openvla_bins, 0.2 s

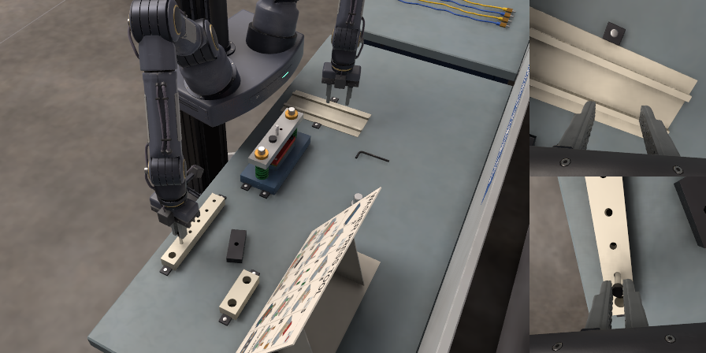R -211 136 1354, 0 68 73, 86 37 -35, 11. L 229 -240 1704, 0 67 74, 98 13 -12, 48. Base. Camera 1165, 0 -68 -74

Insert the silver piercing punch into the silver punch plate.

128 116 115 128 128 128 0 128 128 128 128 128 128 112 128 128 128
